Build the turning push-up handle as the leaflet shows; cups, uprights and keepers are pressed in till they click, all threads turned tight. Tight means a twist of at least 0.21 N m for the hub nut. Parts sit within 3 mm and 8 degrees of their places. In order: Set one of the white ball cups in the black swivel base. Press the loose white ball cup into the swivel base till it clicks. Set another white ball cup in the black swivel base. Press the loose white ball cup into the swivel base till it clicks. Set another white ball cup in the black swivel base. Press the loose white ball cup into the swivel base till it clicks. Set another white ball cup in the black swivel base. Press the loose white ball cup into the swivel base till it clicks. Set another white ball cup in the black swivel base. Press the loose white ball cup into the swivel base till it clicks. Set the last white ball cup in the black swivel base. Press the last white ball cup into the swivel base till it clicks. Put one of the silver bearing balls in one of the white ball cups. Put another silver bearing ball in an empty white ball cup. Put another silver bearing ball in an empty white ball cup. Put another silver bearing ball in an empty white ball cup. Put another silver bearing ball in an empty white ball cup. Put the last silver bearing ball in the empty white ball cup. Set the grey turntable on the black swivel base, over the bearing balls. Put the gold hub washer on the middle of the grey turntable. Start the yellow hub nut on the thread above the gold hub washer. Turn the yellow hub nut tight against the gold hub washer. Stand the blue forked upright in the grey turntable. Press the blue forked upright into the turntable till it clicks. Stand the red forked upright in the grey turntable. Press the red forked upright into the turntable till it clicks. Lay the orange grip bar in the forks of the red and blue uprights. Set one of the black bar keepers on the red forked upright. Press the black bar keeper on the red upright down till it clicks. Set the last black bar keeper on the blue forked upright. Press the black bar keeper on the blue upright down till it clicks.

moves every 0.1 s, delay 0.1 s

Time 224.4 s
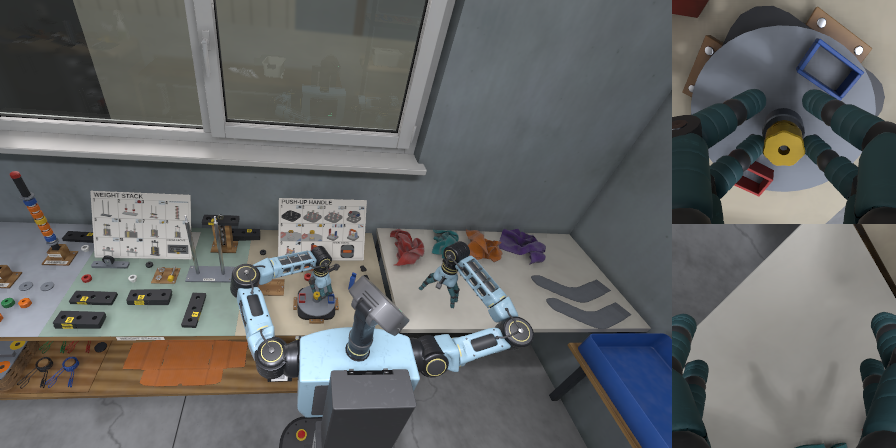C540 R625758473500600499420500560112t519434631i519566631m481566631r481434631e659725409 L512792492508600503539500408023t519520631i519480631m481479631r481521631e445730447

L499500487500579500500
L496500488500580500500r500492498
L495500489500576500500
L495500492500556500500m500509498
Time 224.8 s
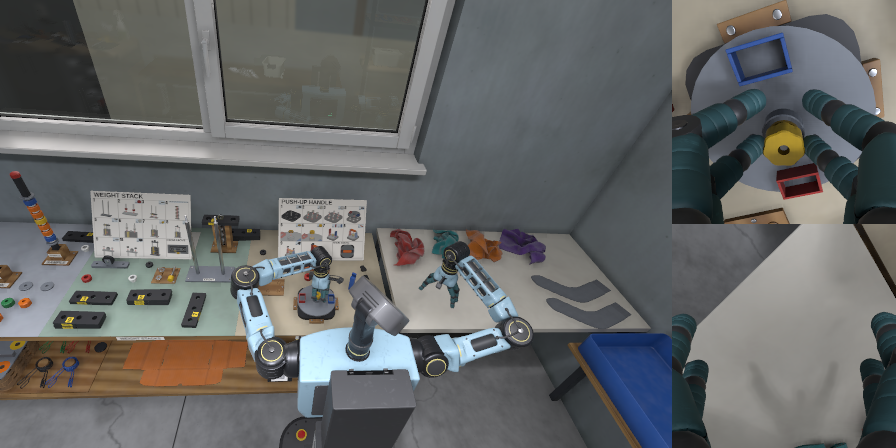C540 R625758473500600499420500560112t519434631i519566631m481566631r481434631e659725409 L512793489507600497456500410023t519520631i519480631m481479631r481521631e445732447

Lr500491498
hold
hold
Lm500510497
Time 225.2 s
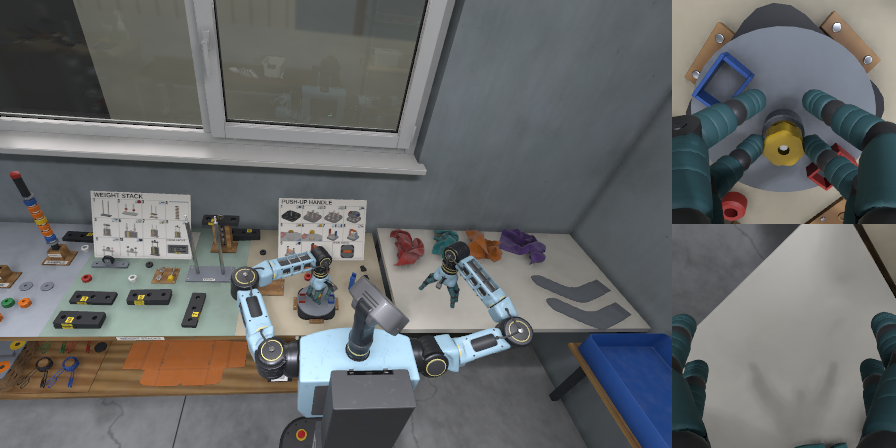C540 R625758473500600499420500560112t519434631i519566631m481566631r481434631e659725409 L511793487506600494426500432023t519520631i519480631m481479632r481521631e445733448

Lr500491497
Lt500506500i500494500m500504498r500496498
L500500499500498500500t500508500i500492500m500501498r500499498
L500500499500494499500t500506500i500494500m500500498r500500498
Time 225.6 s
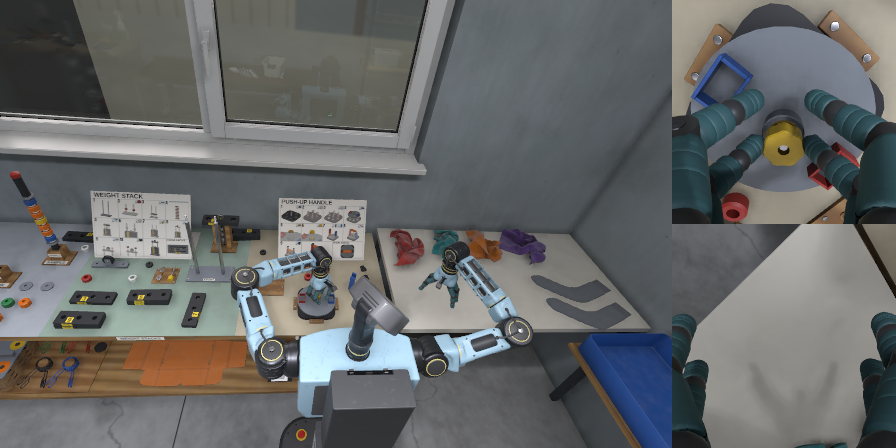C540 R625758473500600499420500560112t519434631i519566631m481566631r481434631e659725409 L511793487505600494426500433032t519524631i519476631m481478631r481522631e445733448

L501499500500490499500m500500498r500501499
L501499500500485500500m500499499r500501499e501495500
L502499502500475500500m500498500r500502500
L502499504500462500500m500497501r500504501
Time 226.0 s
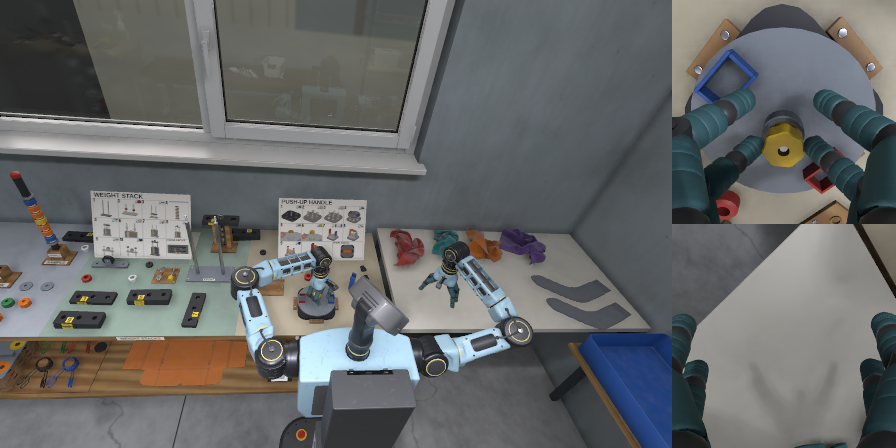C540 R625758473500600499420501560112t519434631i519566631m481566631r481434631e659725409 L512793488506600494434500425037t519527631i519473631m481477630r481523630e445732448

L502499507500447500500m500496501
L501499509500436500500m500497501r500503501
L500499510500429500500
L499500510500425500500
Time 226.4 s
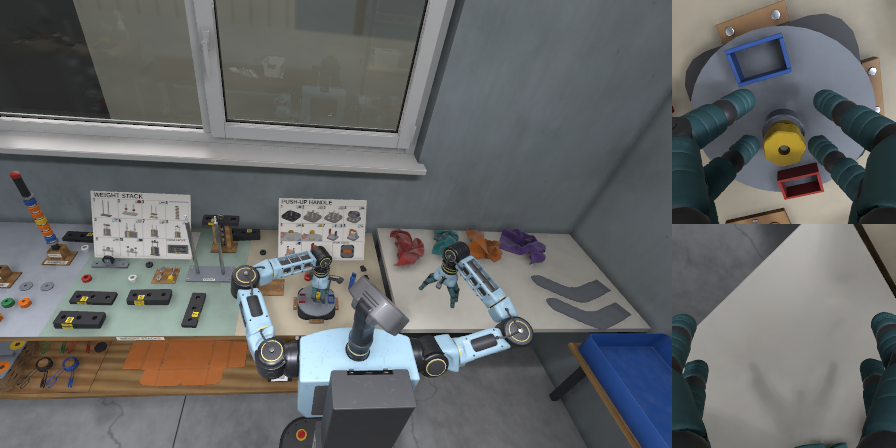C540 R625758473500600499420500560112t519434631i519566631m481566631r481434631e659725409 L512793490508600498485500401037t519527631i519473631m481474631r481526631e445731448

L496500509500423500500e502492500
L494500509501423500500
L492499507501423500500
L490499506501423500500
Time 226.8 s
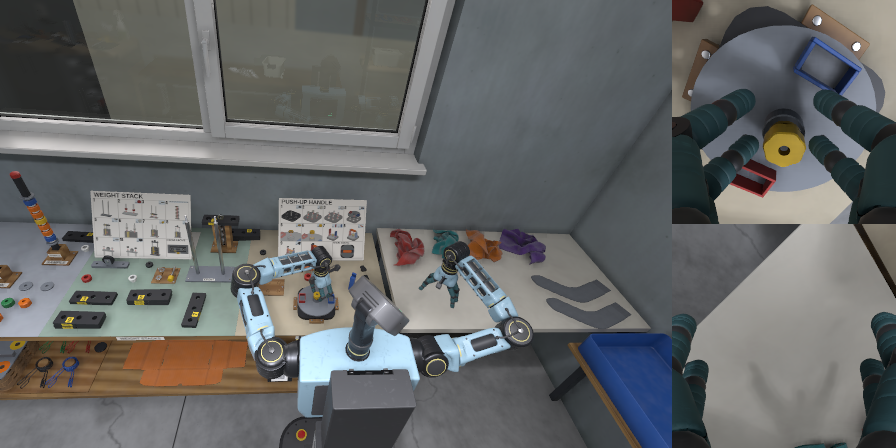C540 R625758473500600499420501560112t519434631i519566631m481566631r481434631e659725409 L511793494506600505570500429037t519527631i519473631m481473631r481527631e445728447

L489499504501423499500
L488499502501423500500
L488500499500423500500e503492500
L488500497500423500500
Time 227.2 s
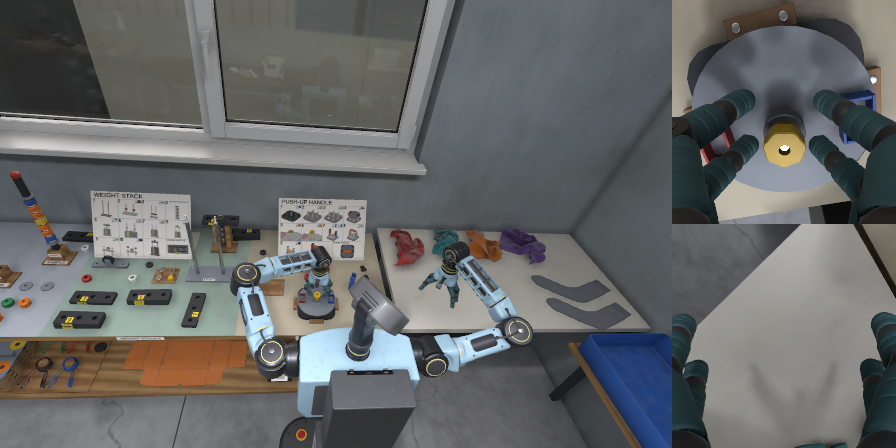C540 R625758473500600499420500560112t519434631i519566631m481566631r481434631e659725409 L508793495501600508600500494037t519527631i519473631m481473631r481527631e445727447

L489499495500422500500
L490499493500422500500
L492499491500423500500
L494500490500423500500
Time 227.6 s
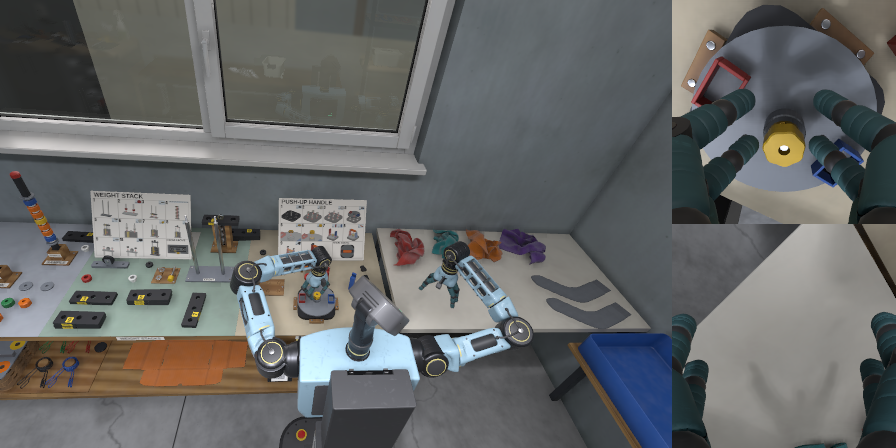C540 R625758473500600499420500560112t519434631i519566631m481566631r481434631e659725409 L505793494494600505563500577037t519527631i519473631m481473631r481527631e446725447

L496500488500423500500e503494500
L498500488500423500500e503493500
L500499488500423500500
L502499488499423500500
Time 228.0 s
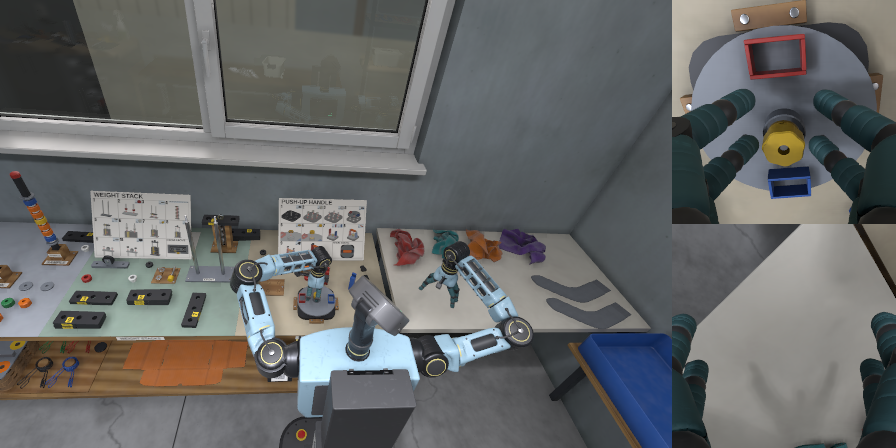C540 R625758473500600499420500560112t519434631i519566631m481566631r481434631e659725409 L504793490492600499485500599037t519527631i519473631m481473631r481527631e446723447

L504499489499423500500
L506499490499423500500
L508500492500423500500
L510500494500423500500e504494500
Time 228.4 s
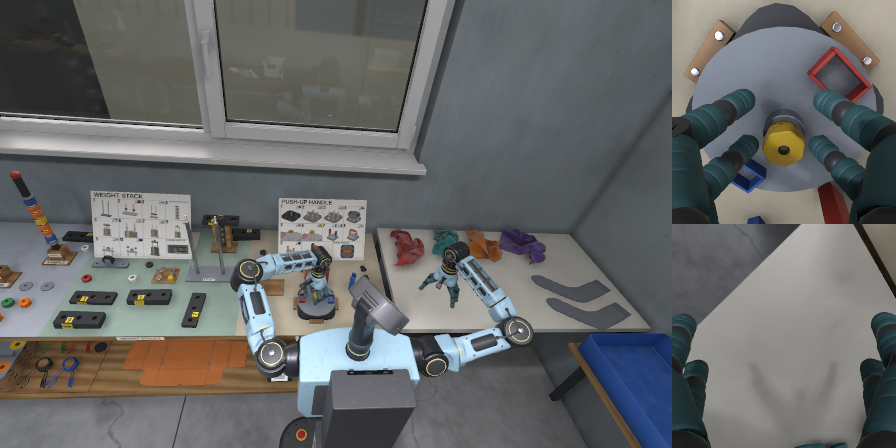C540 R625758473500600499420501560112t519434631i519566631m481566631r481434631e659725409 L506793487496600493417500555037t519527631i519473631m481473631r481527631e447722447

L510500496500422500500e504493500
L510499499500426500500e504492499
L507499500499446499500
L504499499499469499500
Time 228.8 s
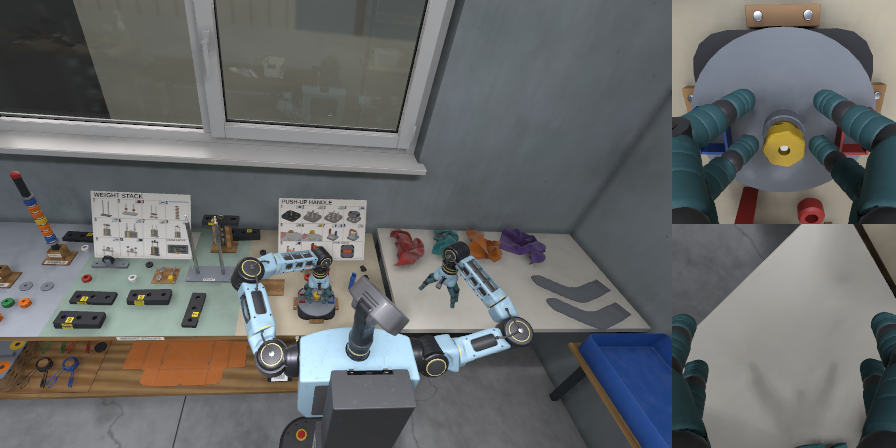C540 R625758473500600499420500560112t519434631i519566631m481566631r481434631e659725409 L509793486501600492402500481037t519527631i519473631m481473631r481527631e448719447

hold
hold
L499500499
hold
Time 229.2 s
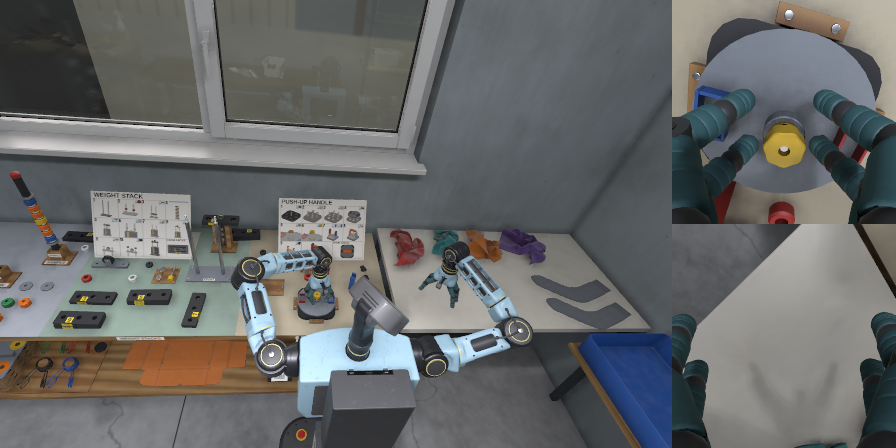C540 R625758473500600499420500560112t519434631i519566631m481566631r481434631e659725409 L510793486503600492405500469037t519527631i519473631m481473631r481527631e448719446

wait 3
L499500499
hold
hold
L499500499501503500500t500495500i500505500m500504500r500495500
L498500499501509500500
L497500498500518500500t500495500i500505500m500504500r500495500
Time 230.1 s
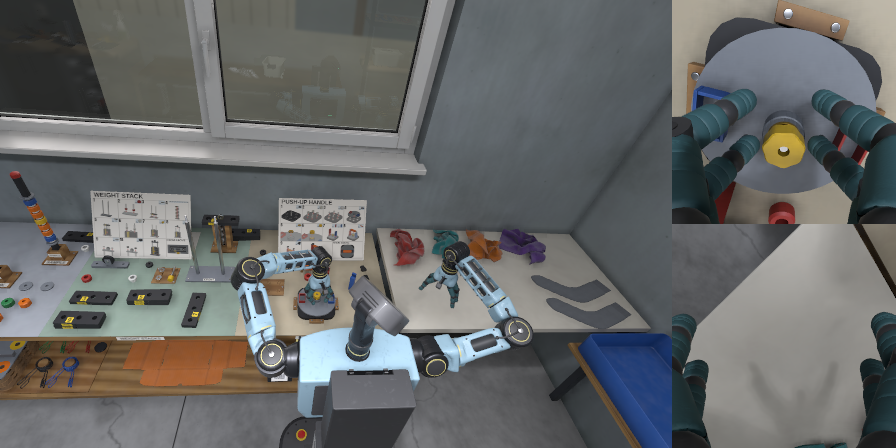C540 R625758473500600499420500560112t519434631i519566631m481566631r481434631e659725409 L509793486503600492404500472031t519523631i519476631m481476631r481524631e448719446

L495500498500529500500t500496500i500504500m500504500r500496500
L492499499500546500500t500497499i500504499m500504499r500496499
L490499501500561500500t500495498i500508497m500508498r500491497
L489500502500571500500t500493497i500511496m500512496r500487496
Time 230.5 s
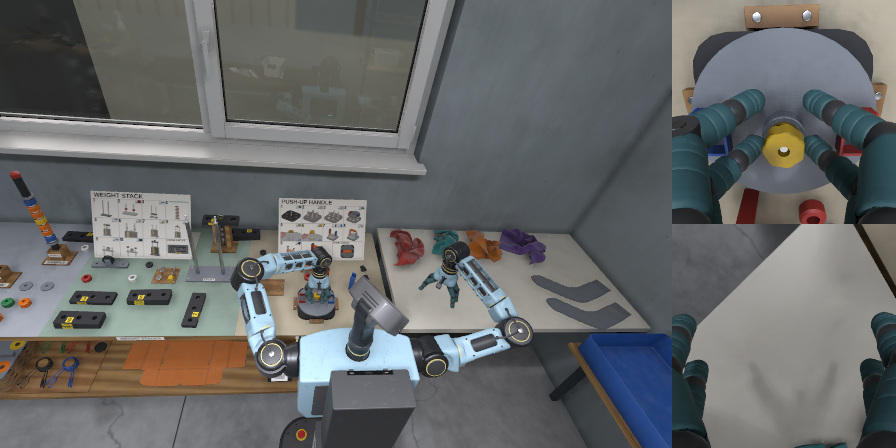C540 R625758473500600499420500560112t519434631i519566631m481566631r481434631e659725409 L508793486500600492400500506023t519519631i519480631m481478631r481522631e448720447

L489500504500576500500
L491499506501578500500t500497499e500503501
L492499508501579500500t500506503i500492504m500501501r500499501
L494499509501580500500t500506503i500491504m500502501
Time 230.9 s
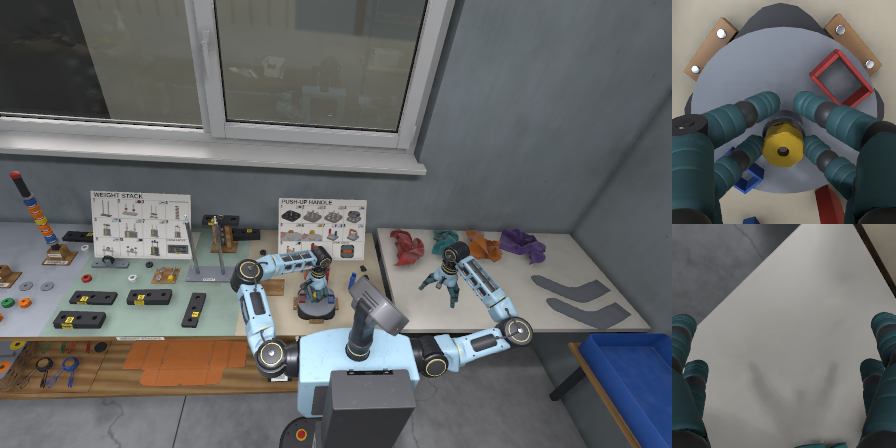C540 R625758473500600499420500560112t519434631i519566631m481566631r481434631e659725409 L505793488494600494435500576008t519514628i519490627m481479630r481520631e447722447

L496500510500580500500i500492503
L499500510500579500500
L501500511501579500500m500504499r500497499
L503500510501579500500r500496499e500503501
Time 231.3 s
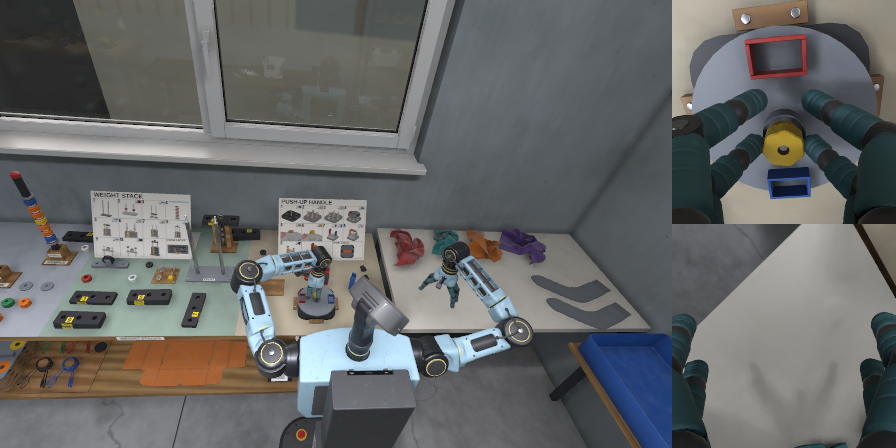C540 R625758473500600499420500560112t519434631i519566631m481566631r481434631e659725409 L504793492493600502526500596022t519519631i519481631m481478632r481522632e446724447

L505500509501579500500
L507500507501580500500m500505499r500496499
L509500505501580500500
L510500503501579500500m500506499r500495499
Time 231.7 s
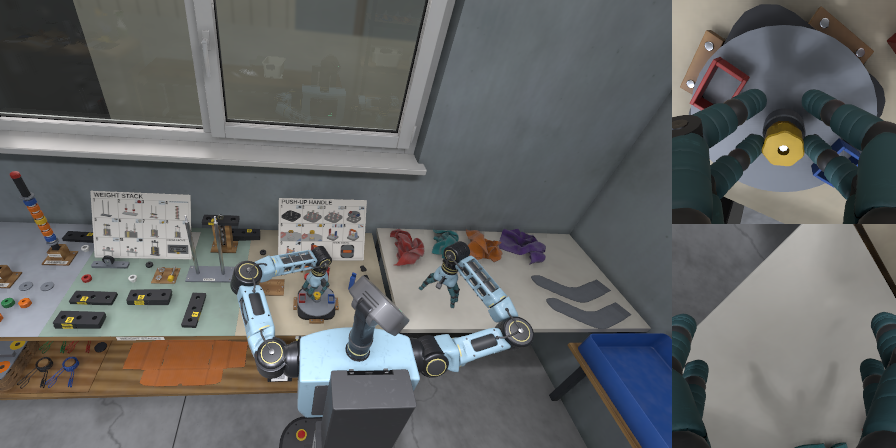C540 R625758473500600499420500560112t519434631i519566631m481566631r481434631e659725409 L506793495497600507590500543022t519519631i519481631m481478632r481521632e446726447

L511500501501579500500r500495498
L511500498501579500500m500506498
L510500496501579500500r500494498e498507500
L509500494500579499500m500507498e499504500
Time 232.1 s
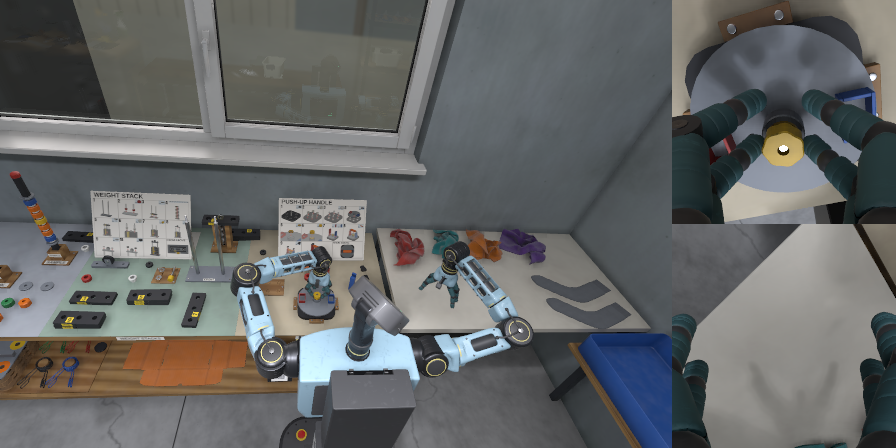C540 R625758473500600499420501560112t519434631i519566631m481566631r481434631e659725409 L510793495503600508592500460022t519519631i519481631m481479632r481521631e445728447

L508500492500579499500r500494498e499505500
L506500490500579499500m500507498
L504500488500580500500r500493498
L502500488500580500500m500508498
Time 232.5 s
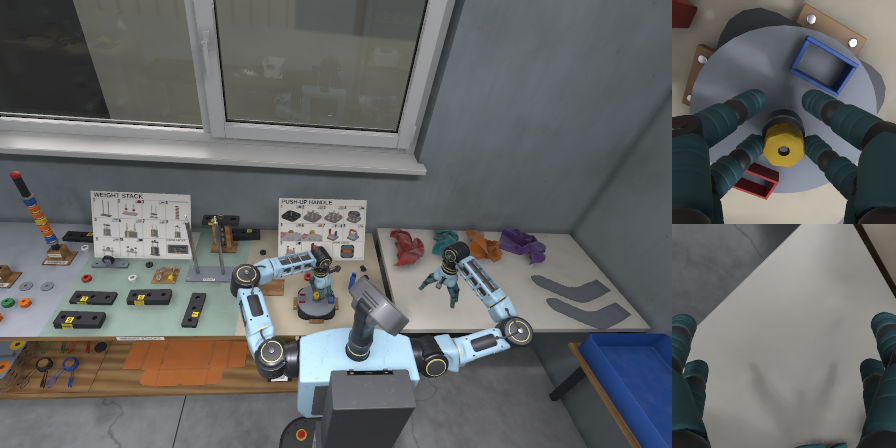C540 R625758473500600499420500560112t519434631i519566631m481566631r481434631e659725409 L512793492508600503540500408022t519519631i519481631m481479631r481521631e445729447

L500500488500580500500
L497500488500579500500r500492498
L495500489500575499500m500508498
L495500492500555499500e501501501
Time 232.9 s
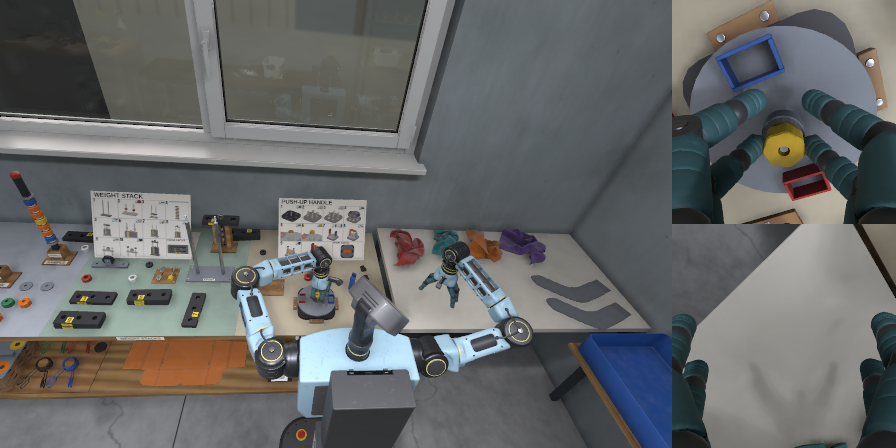C540 R625758473500600499420500560112t519434631i519566631m481566631r481434631e659725409 L512793488507600496447500415022t519519631i519481631m481479631r481521631e445732448

L497500495500532500500m500509498r500491498e502498501
L498500497500514500500e502498501
Lr500490498
Lm500509497
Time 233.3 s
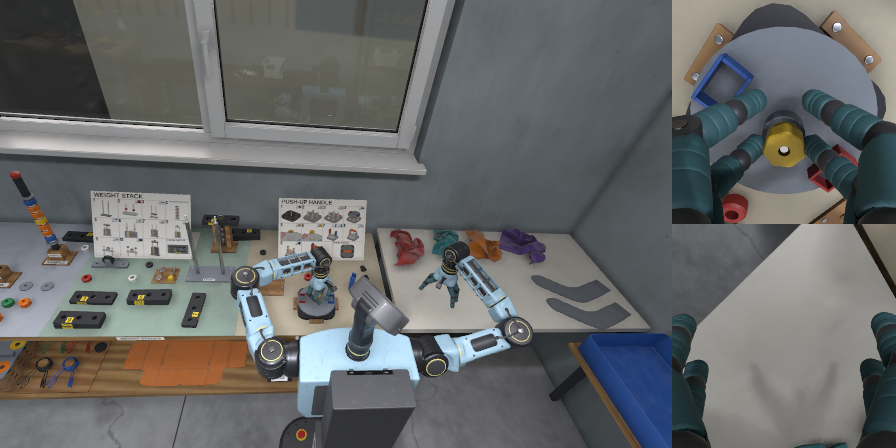C540 R625758473500600499420501560112t519434631i519566631m481566631r481434631e659725409 L511793487506600494426500433022t519519631i519481631m481479631r481521631e445732447

hold
Lt500506500i500494500m500504498r500496498
L500500499500497500500t500508500i500492500m500501498r500499498
L500499499500494500500m500500498r500500498
L501499500500490500500m500499498r500500498
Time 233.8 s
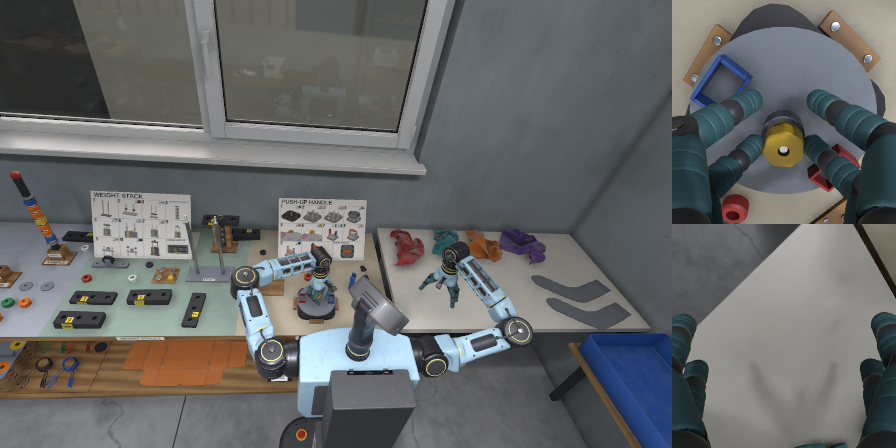C540 R625758473500600499420501560112t519434631i519566631m481566631r481434631e659725409 L511793487506600494427500432034t519525631i519475631m481478631r481522631e445732448

L501499500500485500500m500499499r500501499
L502499502500475500500m500498500r500502500
L502499504500462500500m500497501r500503501
L502500507500447500500m500496501r500504501
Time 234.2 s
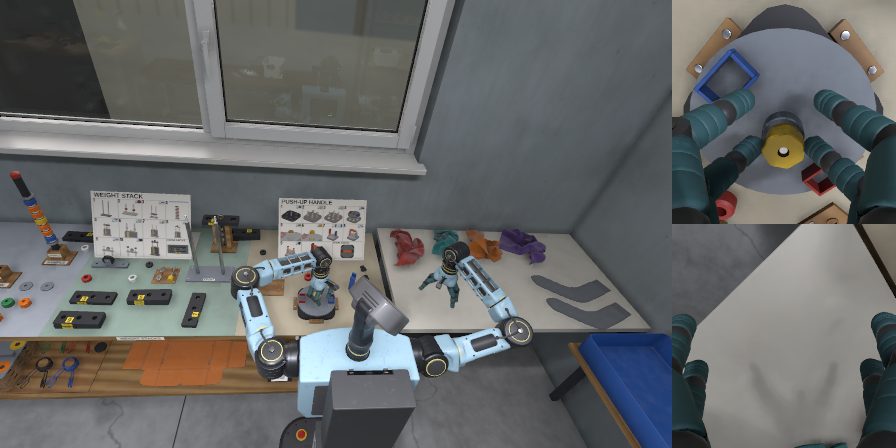C540 R625758473500600499420500560112t519434631i519566631m481566631r481434631e659725409 L512793488507600495441500419038t519527631i519473631m481476630r481523630e445732448

L502500508500436500500m500497501
L500499510500428499500m500498501
L498499510500425499500e501494500
L495499510501423500500e500492499
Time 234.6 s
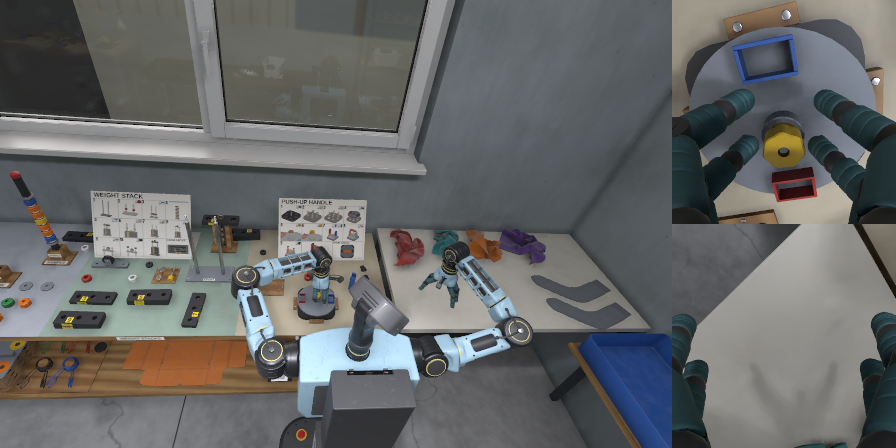C540 R625758473500600499420500560112t519434631i519566631m481566631r481434631e659725409 L513793491508600500505500400038t519527631i519473631m481473631r481526631e445731448

L494500509500423500500e502492500
L492499507500423500500e502492500
L491500506500423500500e503491500
L489500504501423500500e501492499
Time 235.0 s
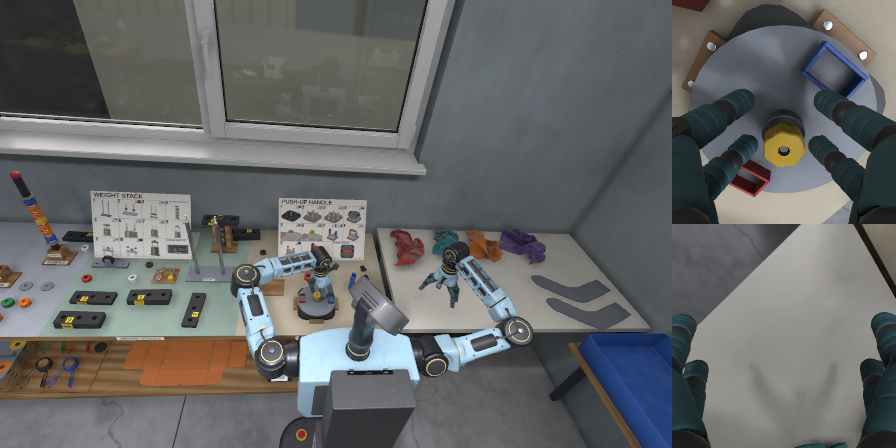C540 R625758473500600499420500560112t519434631i519566631m481566631r481434631e659725409 L511793494505600506577500437038t519527631i519473631m481473631r481526631e445728447

L488499502501423500500
L488499499501423500500
L488499497500423500500
L489500494500423500500
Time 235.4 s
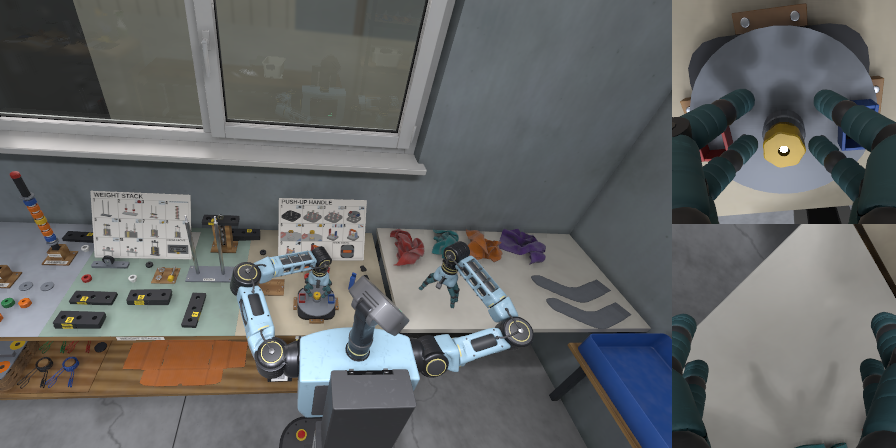C540 R625758473500600499420500560112t519434631i519566631m481566631r481434631e659725409 L507793495499600508599500515038t519527631i519473631m481473631r481526631e446726447

L490500493500423500500
L492500491500423500500e503493500
L494499490500422500500
L496499488500422500500
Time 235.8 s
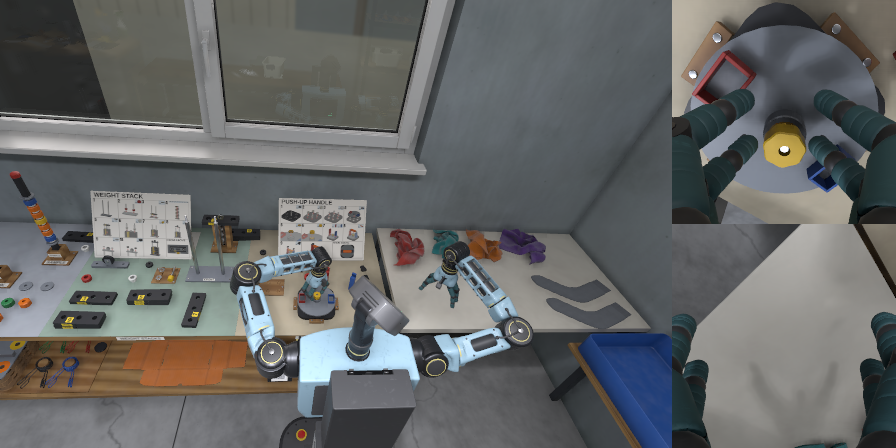C540 R625758473500600499420501560112t519434631i519566631m481566631r481434631e659725409 L504793493494600505555500583038t519527631i519473631m481473631r481526631e446724447

L498499488500423500500
L500500488499423500500
L502500488499423500500
L504500489499423500500e503494500
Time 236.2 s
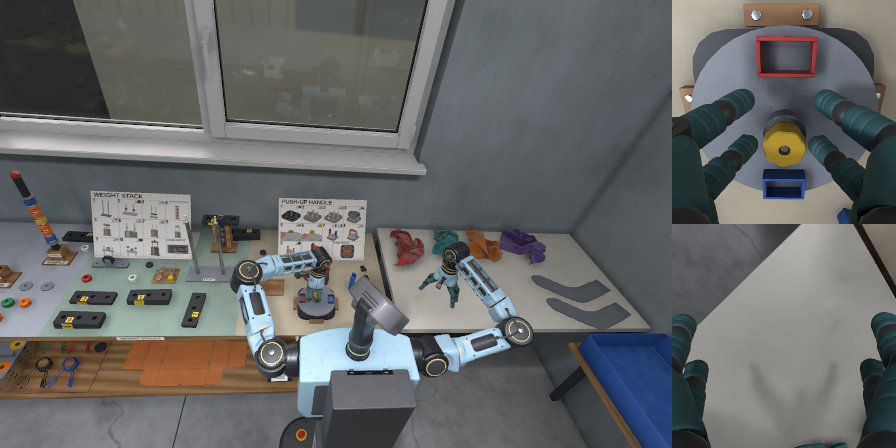C540 R625758473500600499420500560112t519434631i519566631m481566631r481434631e659725409 L504793489492600498475500597038t519527631i519473631m481473631r481526631e447723447

L506499490500423500500
L508499492500423500500
L509499494500423500500
L510500497499423500500
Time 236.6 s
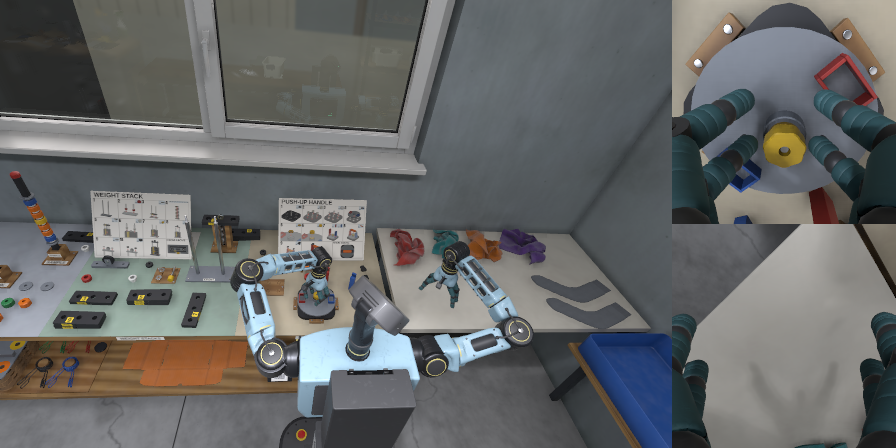C540 R625758473500600499420500560112t519434631i519566631m481566631r481434631e659725409 L506793486496600493411500546038t519527631i519473631m481473631r481526631e447721447

L510499499500426499500
L507499499500446499500
L504499499500468499500
hold
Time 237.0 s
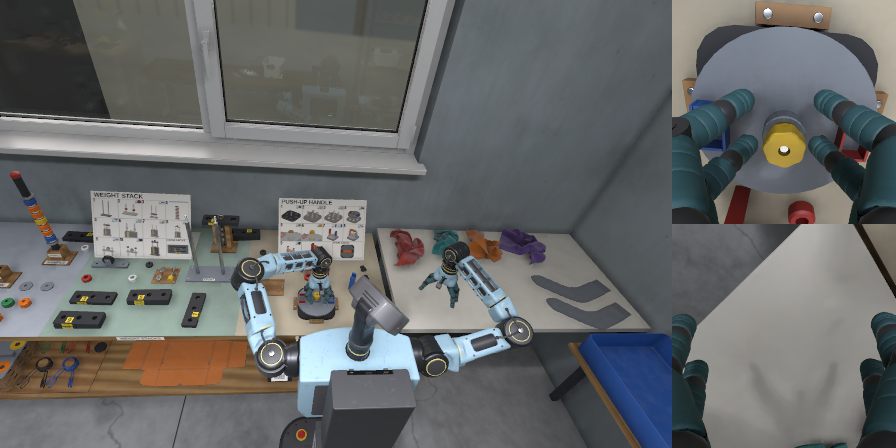C540 R625758473500600499420501560112t519434631i519566631m481566631r481434631e659725409 L509793486502600492403500476038t519527631i519473631m481473631r481526631e448720447

hold
L499500499500499500500
hold
L499500499500501500500t500495500i500505500m500505500r500496501
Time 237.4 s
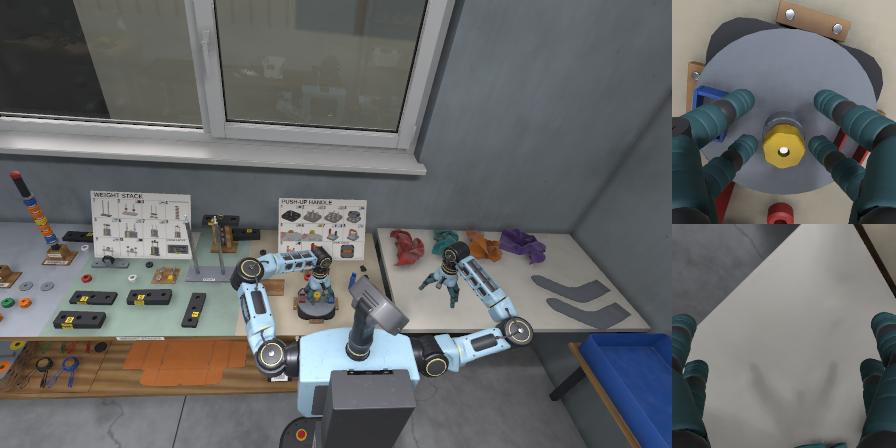C540 R625758473500600499420501560112t519434631i519566631m481566631r481434631e659725409 L510793486503600492405500469038t519527631i519473631m481473631r481526631e447720447

L499500499500504500500
L498499499500509500500t500495500i500505500m500505500r500496500
L496499499500519500500t500499500i500501500m500501500r500499500
L495499499500530500500t500496499i500506499m500506499r500493499
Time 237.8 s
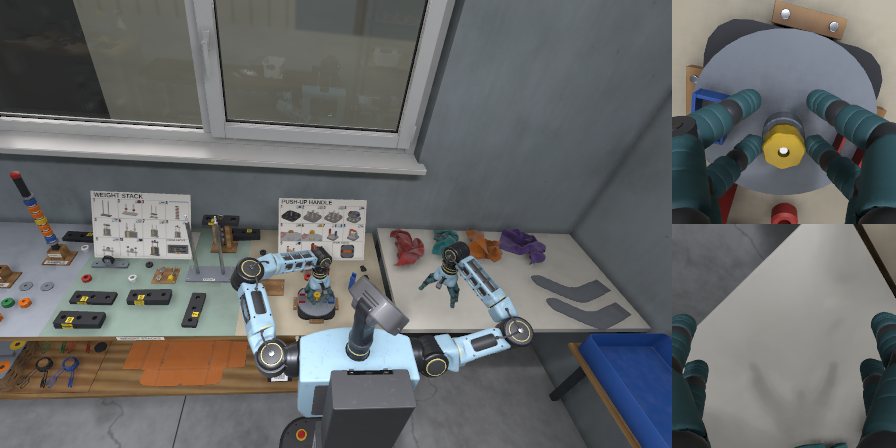C540 R625758473500600499420500560112t519434631i519566631m481566631r481434631e659725409 L509793486502600492403500477028t519522631i519478631m481477631r481523631e447720447

L492500500500546500500t500492498i500511497m500511497r500488497
L490500500500561500500t500491497i500513496m500514496r500486496e500504501
L489500502501571500500e500503501
L489500504501576500500t500505502i500494502m500501500r500499500
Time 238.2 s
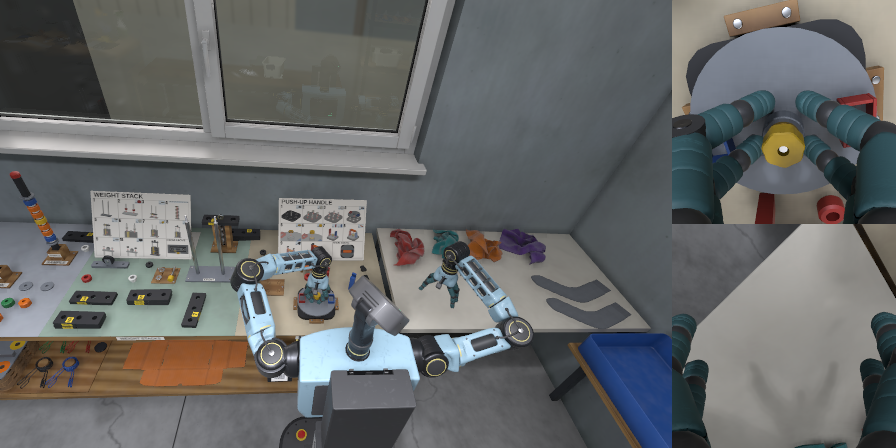C540 R625758473500600499420500560112t519434631i519566631m481566631r481434631e659725409 L506793486498600492406500534008t519513628i519489628m481479631r481520631e447722447

L490500506500578500500
L492500508500579500500t500505502m500502500
L494500509500579501500m500503500
L496499510501579500500m500504500r500497500
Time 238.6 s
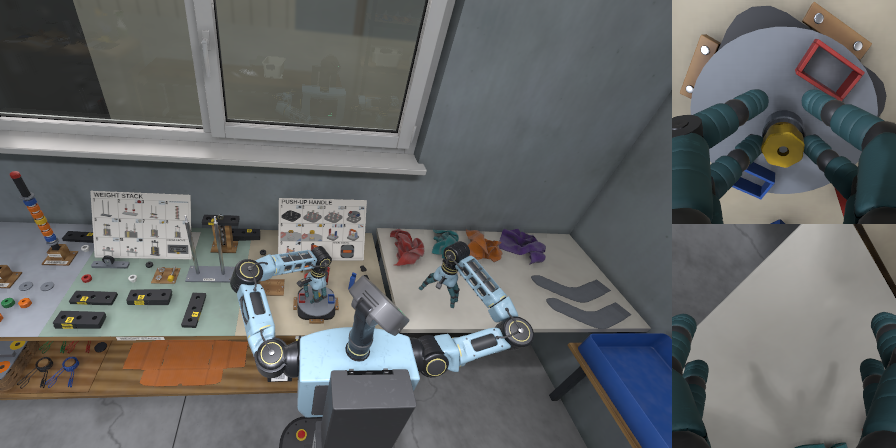C540 R625758473500600499420500560112t519434631i519566631m481566631r481434631e659725409 L504793489493600497463500593022t519519631i519481631m481478632r481521631e447723447

L499500510501579500500
L501500510501580500500m500505499r500497499e499503500
L503500510501580500500r500496499e500501500
L505500509501579500500m500505499e501502501
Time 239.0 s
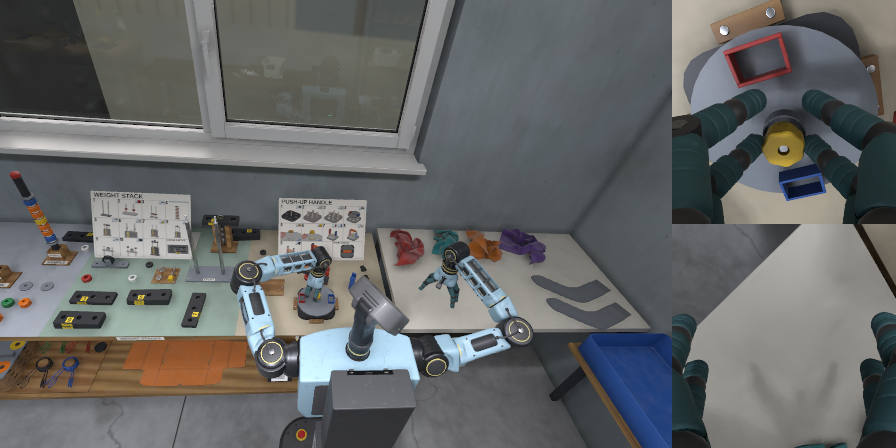C540 R625758473500600499420500560112t519434631i519566631m481566631r481434631e659725409 L504793493493600504547500589022t519519631i519481631m481479632r481521632e446725447

L507499507501579500500
L509500506501579500500m500506498r500495498
L510500503501579500500
L511500501501579500500
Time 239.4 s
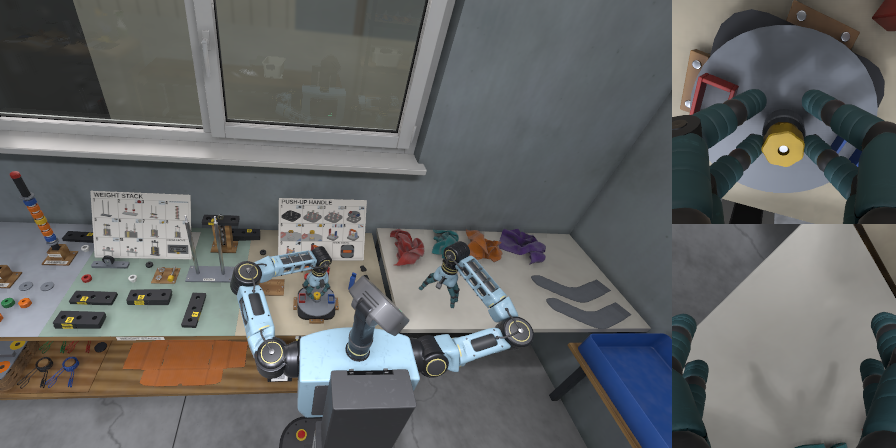C540 R625758473500600499420500560112t519434631i519566631m481566631r481434631e659725409 L507793495498600508597500523022t519519631i519481631m481479632r481521631e446726447

L511499498501579500500m500506498r500494498
L510499496500580500500
L509499494500580500500m500507498
L508499492500579500500e499505500
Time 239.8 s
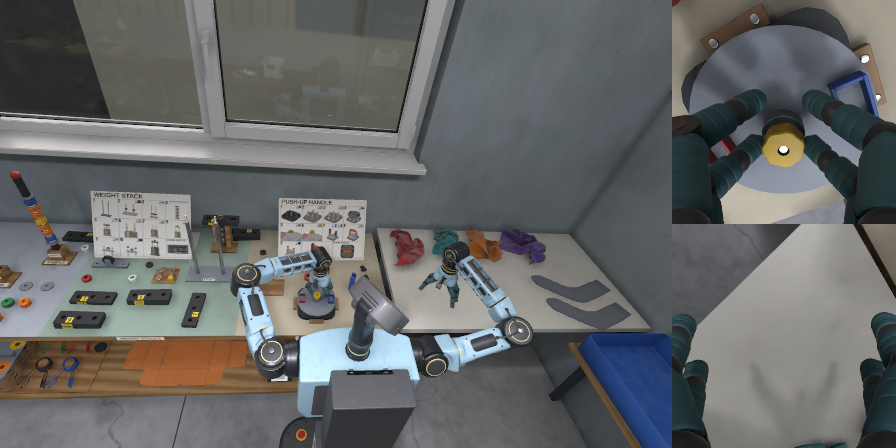C540 R625758473500600499420501560112t519434631i519566631m481566631r481434631e659725409 L510793494504600507587500450022t519519631i519481631m481479631r481521631e445728447

L506499490500579499500r500493498e499504500
L504499489500579499500m500508498
L502500488500579499500
L499500487500579500500r500492498
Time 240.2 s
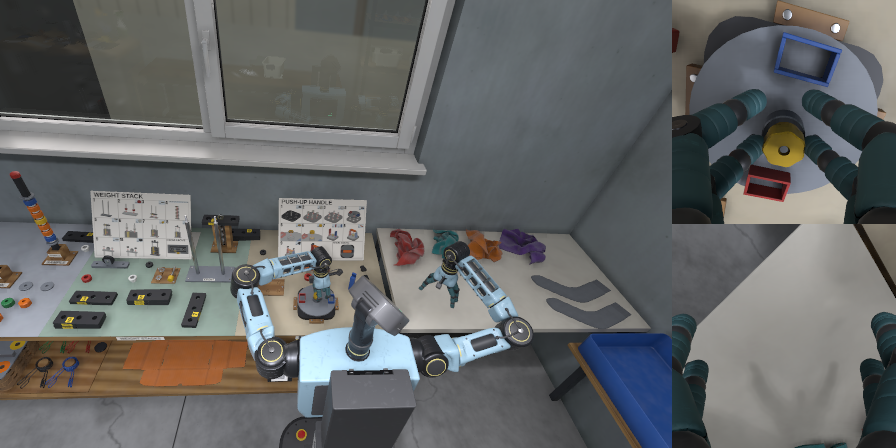C540 R625758473500600499420500560112t519434631i519566631m481566631r481434631e659725409 L513793491508600501508500400022t519519631i519481631m481479631r481521631e445730447

L497499488500580500500
L495499489500576500500m500508498
L495499492500556500500r500491498
hold
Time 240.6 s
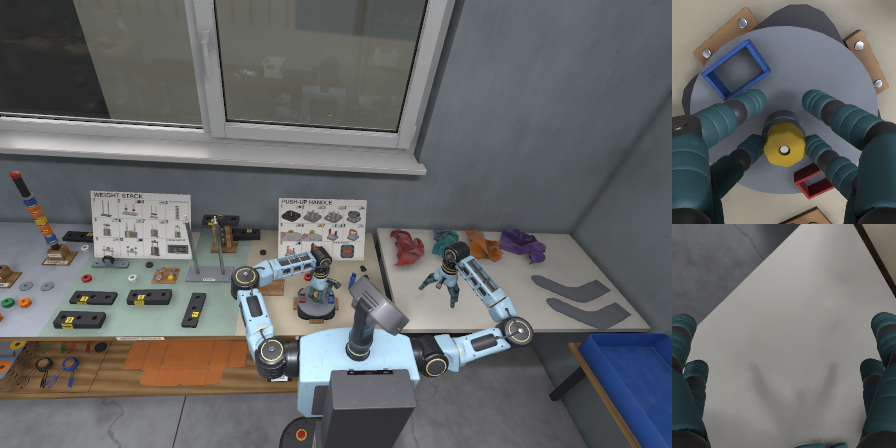C540 R625758473500600499420500560112t519434631i519566631m481566631r481434631e659725409 L511793488506600495434500425022t519519631i519481631m481479631r481521631e445733448

L498499497500514500500
Lm500509497r500490498
hold
hold
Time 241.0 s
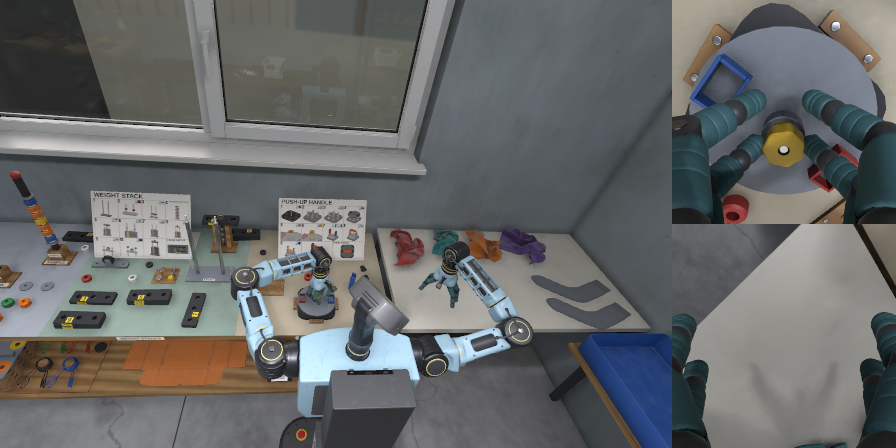C540 R625758473500600499420501560112t519434631i519566631m481566631r481434631e659725409 L511793487506600494426500433022t519519631i519481631m481479631r481521632e445733448

L500500499500497500500t500506500i500494500m500504498r500496498
L500500499500494500500t500508500i500492500m500501498r500499498
L501500500500490500500m500500498r500500498
L501499500500485500500m500499498r500501498
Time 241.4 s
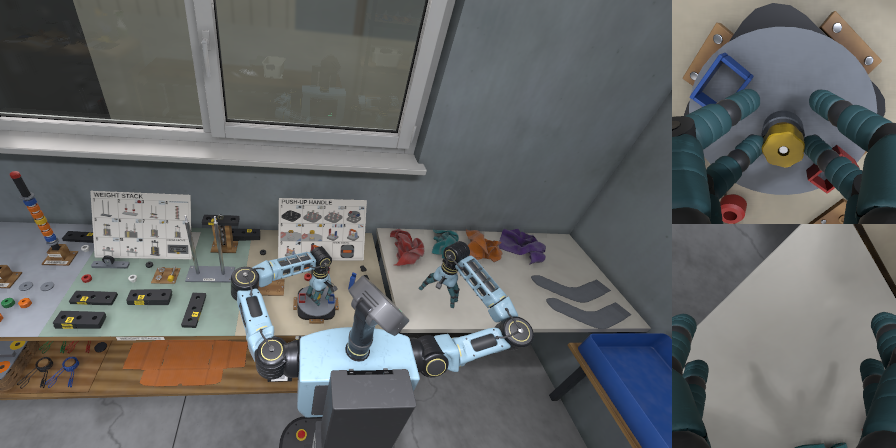C540 R625758473500600499420501560112t519434631i519566631m481566631r481434631e659725409 L511793487506600494429500430036t519526631i519474631m481478630r481522631e445733448

L502499502500474500500m500499499r500502499e501496500
L502499504500462500500m500498500
L502499506500447500500m500497501r500504501
L501500508500436500500m500496501
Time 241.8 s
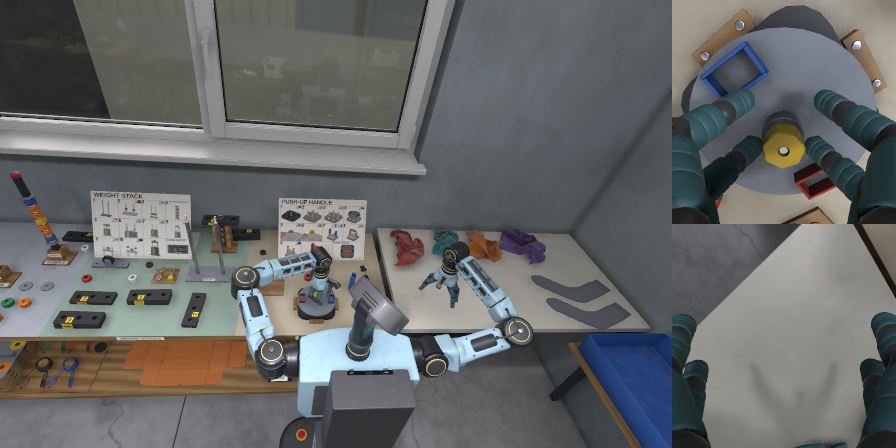C540 R625758473500600499420500560112t519434631i519566631m481566631r481434631e659725409 L512793489507600496458499409038t519527631i519473631m481476630r481524630e445732448

L500499510501428500500m500497501r500503501
L498499510501425500500e501494500
L496499510501424499500e500492499
L494500509500423499500e502491500
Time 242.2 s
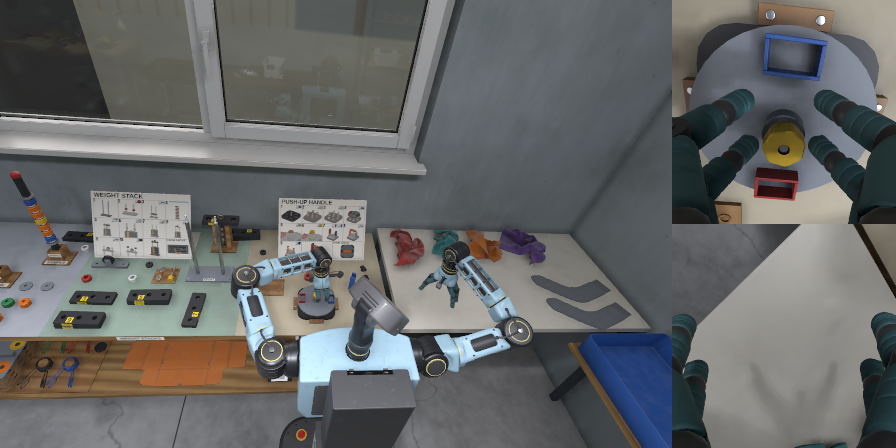C540 R625758473500600499420500560112t519434631i519566631m481566631r481434631e659725409 L512793492507600503535500406038t519527631i519473631m481473631r481526631e445730448

L492500508500423499500
L491500506500423500500
L489499504500423500500
L488499502500423500500
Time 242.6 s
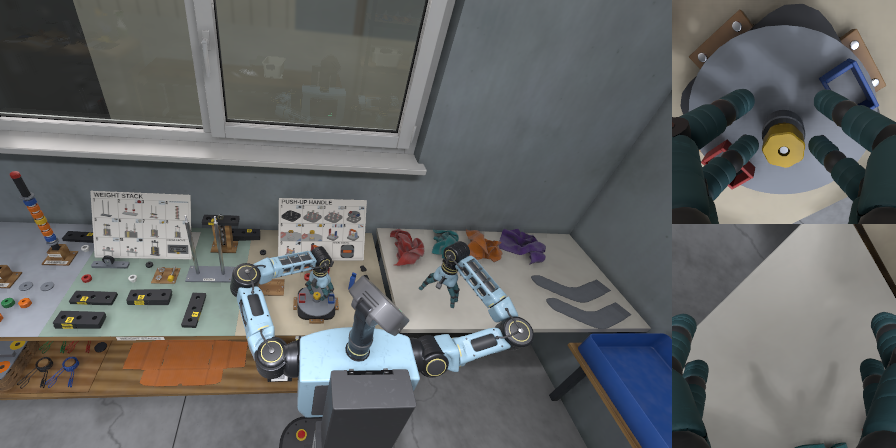C540 R625758473500600499420501560112t519434631i519566631m481566631r481434631e659725409 L510793495503600507593500463038t519527631i519473631m481473631r481527631e445728447

L488499499501423500500
L488499497500423500500
L489500494500422500500e503492500
L490500493500422500500
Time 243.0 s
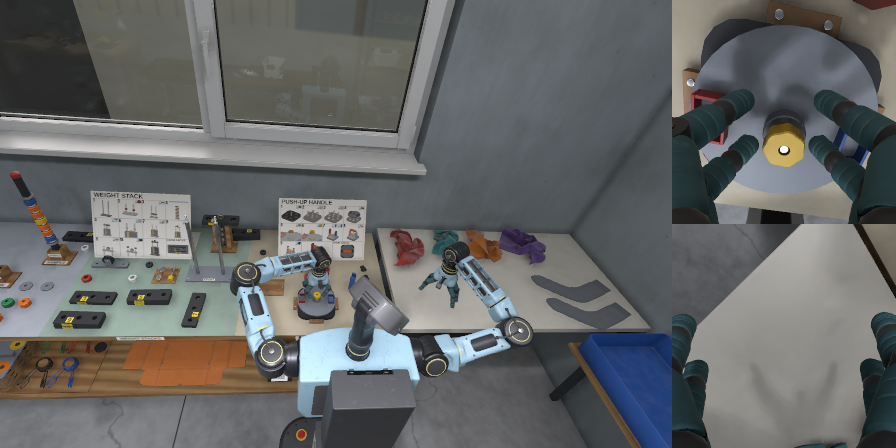C540 R625758473500600499420500560112t519434631i519566631m481566631r481434631e659725409 L506793495498600508594499535038t519527631i519473631m481473631r481527631e445727447

L492499491500423501500
L493499489500423501500
L496499489500423500500
L498500488500423500500
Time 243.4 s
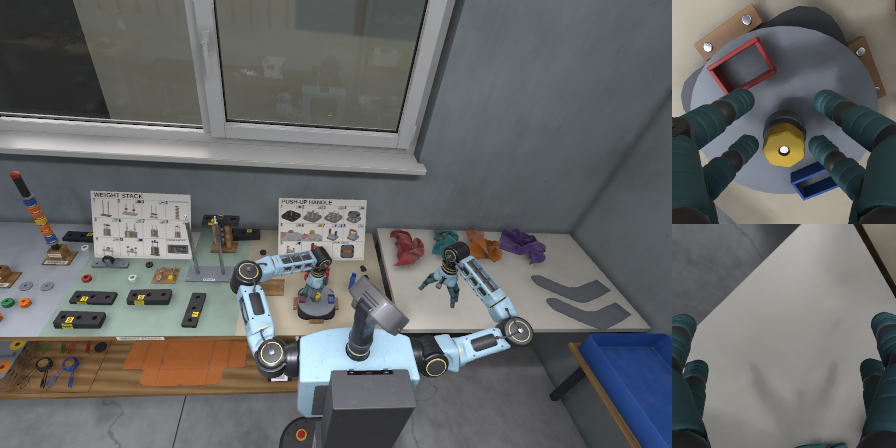C540 R625758473500600499420500560112t519434631i519566631m481566631r481434631e659725409 L504793492492600503537500593038t519527631i519473631m481473631r481527631e446724447

L500500488500423500500e503495500
L502500488499423500500
L505499489499423500500
L507499491500423500500
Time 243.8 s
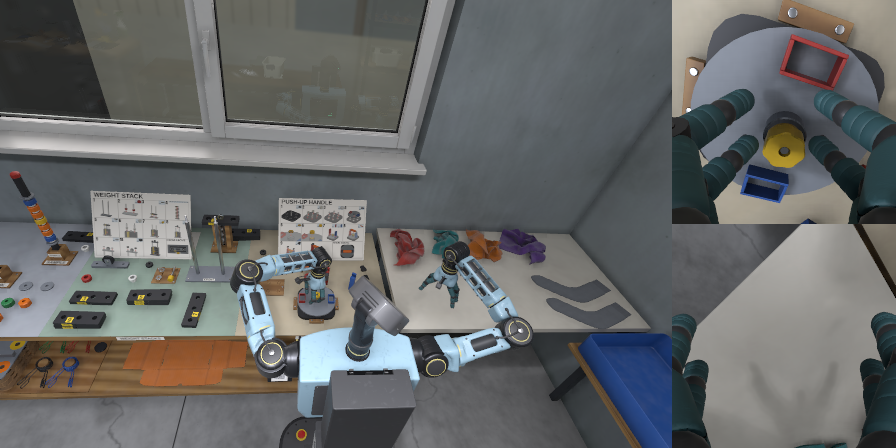C540 R625758473500600499420501560112t519434631i519566631m481566631r481434631e659725409 L504793488493600496446500584038t519527631i519473631m481473631r481527631e447723447

L508499492500423500500
L509500494500422500500
L510500496499422499500e503494500
L510500499500426499500
